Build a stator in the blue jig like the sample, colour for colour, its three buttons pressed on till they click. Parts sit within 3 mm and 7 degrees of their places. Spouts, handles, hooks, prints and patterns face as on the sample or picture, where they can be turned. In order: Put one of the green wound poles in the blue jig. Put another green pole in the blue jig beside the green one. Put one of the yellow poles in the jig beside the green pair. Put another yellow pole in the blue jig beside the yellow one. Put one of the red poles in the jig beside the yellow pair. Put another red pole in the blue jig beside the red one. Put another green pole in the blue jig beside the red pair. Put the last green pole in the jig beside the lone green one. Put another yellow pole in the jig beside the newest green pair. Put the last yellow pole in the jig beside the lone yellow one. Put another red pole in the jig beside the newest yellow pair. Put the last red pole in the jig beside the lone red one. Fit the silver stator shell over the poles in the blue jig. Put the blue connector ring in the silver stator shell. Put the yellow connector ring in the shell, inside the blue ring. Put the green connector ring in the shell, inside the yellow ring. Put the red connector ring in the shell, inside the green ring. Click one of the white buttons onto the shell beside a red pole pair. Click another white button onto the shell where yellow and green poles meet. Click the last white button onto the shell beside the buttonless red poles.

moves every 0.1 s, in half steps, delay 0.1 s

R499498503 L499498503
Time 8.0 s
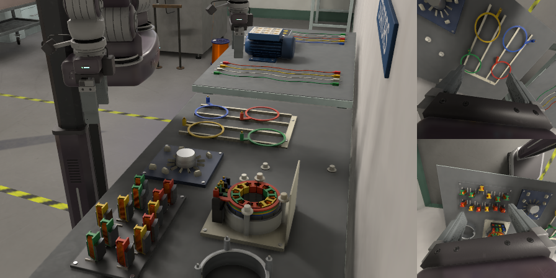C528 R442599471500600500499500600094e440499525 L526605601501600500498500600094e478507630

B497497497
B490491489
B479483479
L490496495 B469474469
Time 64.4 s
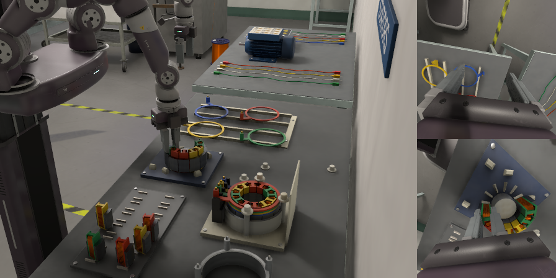C528 R475659536500600499589500546022e440541533 L481629666501600501530499595094e442518642

hold
hold
R497500502500500500517
hold
R497498499503500501500
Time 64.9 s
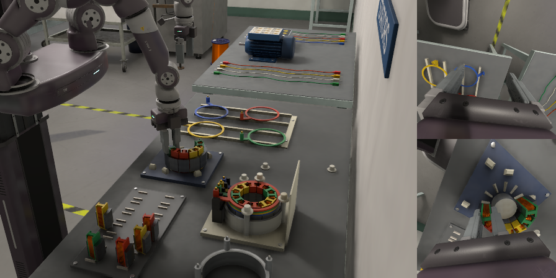C528 R475659536500600499589500546038e440542533 L481629666501600501530499595094e443518642

hold
R497488495
R496470493500498500500
R490460473499482498500
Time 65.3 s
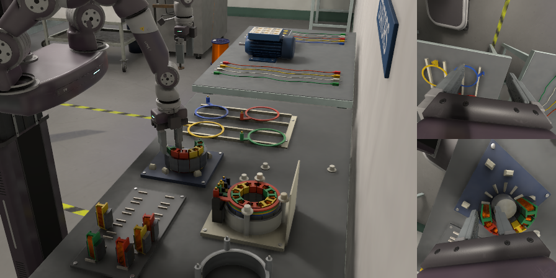C528 R475659536500600500589500546039e440542533 L481629666501600501530499595094e442518642

R477462439497460499500
R466472410498442501500
R462486396501434502500
R458498391500430500500
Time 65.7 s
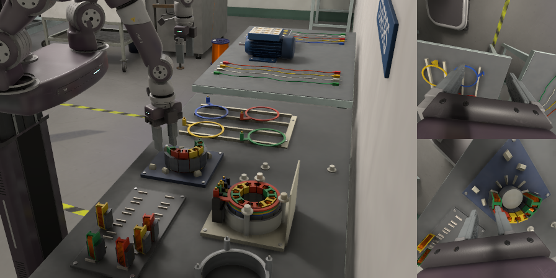C528 R471651525501600499574500567039e436534526 L481629666501600501530499595094e443518642

R458502391498430501500
R458500391498428501500
R458500391498428501500
R458500391498430501500
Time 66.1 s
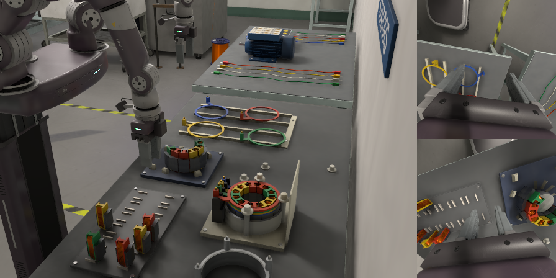C528 R463651503501600500533499595039e432532511 L481629666500600501530499595094e443519642

R458500391498430501500
R460502390498430501500
R458502391498430501500
R458502391497430499500
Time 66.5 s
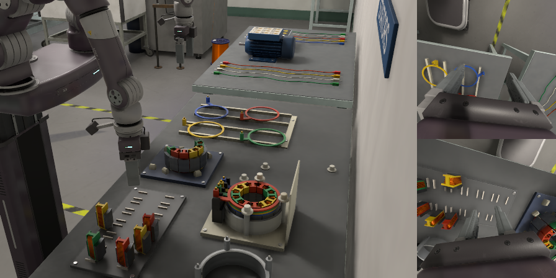C528 R455651481501600501483499598039e427533496 L481629666501600501530499595094e443519642

R458500391497428499500
R460500390498428501500
R460502390498430501500
R462504396497434499500
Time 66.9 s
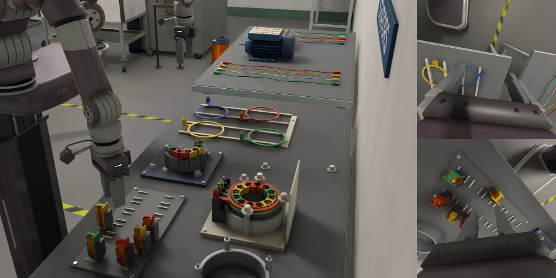C528 R447651458501600501436500577039e420535483 L481629666501600501530499595094e443519642

R464504404497438499500
R471506426498452501500
R481510453498468501500
R491510475497484499500
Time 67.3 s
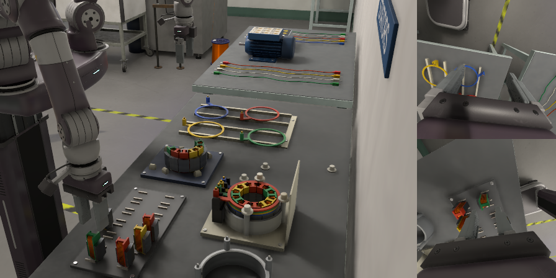C528 R440652439500600501410500544039e414540472 L481629666501600501530499595094e443519642

R496506491497494499500
hold
hold
hold
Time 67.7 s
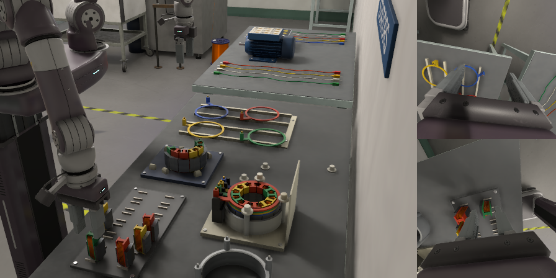C528 R439654436500600500407500537039e414542470 L481629666501600501530499595094e443519642

R498510501
R498522501
R498528501
R498524501
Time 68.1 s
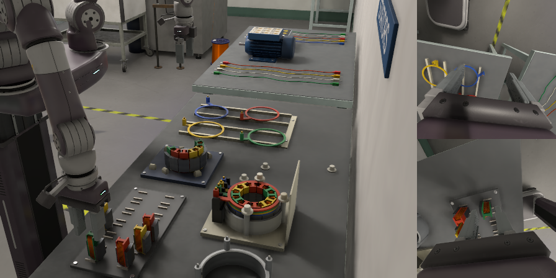C528 R439656436500600500407500537039e414544470 L481629666501600501530499595094e443519642

R497514502500500500500
hold
hold
R497498499500500500475
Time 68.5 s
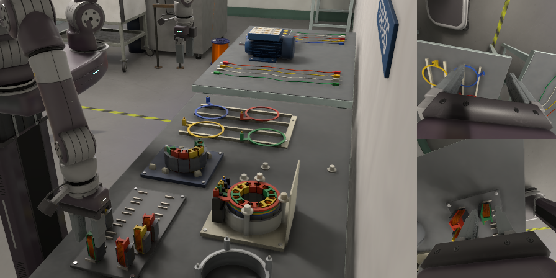C528 R439660436500600500407500537039e415547469 L481629666501600501530499595094e443519642

hold
R500498500
hold
R498494501
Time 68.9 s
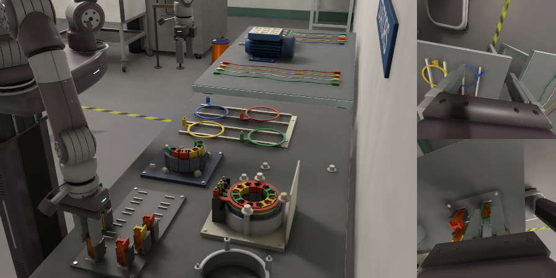C528 R439660436500600500407500537022e415547469 L481629666501600501530499595094e443519642

R498480501
R498456501
R502420506500504500500
R504396517500512500500
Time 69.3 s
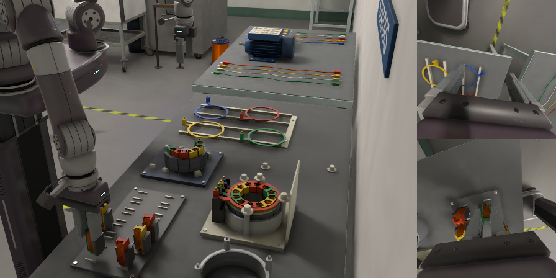C528 R439654436500600500407500537022e414544470 L481629666501600501530499595094e443519642

R511408547500536500500
R522438579500558500500
R527470597501570502500
R530486602503576501500
